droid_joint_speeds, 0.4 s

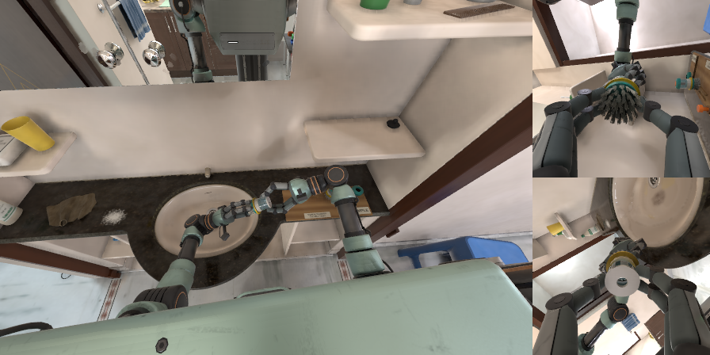R joints 2 7 101 76 -95 127, 422 -58 1036, -2 93 -38, -41 -35 -84, 36, tips 0 -27 145, 12 27 146, -12 26 146. L joints 9 -2 53 109 -99 -127, 421 0 1008, 2 -92 40, 17 -39 -91, 39, tips 0 28 145, 12 -28 146, -12 -27 146. Torso joints 853. Base. Camera 125 -11 1604, 57 -8 -82, -14 -99 0

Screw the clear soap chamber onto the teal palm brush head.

[0.00, 0.00, 0.01, -0.01, 0.01, 0.75, 0.83, 0.000, 0.005, -0.003, 0.000, -0.005, -0.002, 0.000, -0.005, 0.000, 0.02, 0.00, -0.02, -0.01, -0.02, -0.75, 0.81, 0.000, 0.000, 0.000, 0.000, 0.000, 0.000, 0.000, 0.000, 0.000, 0.000, 0.000, 0.000, 0.000]
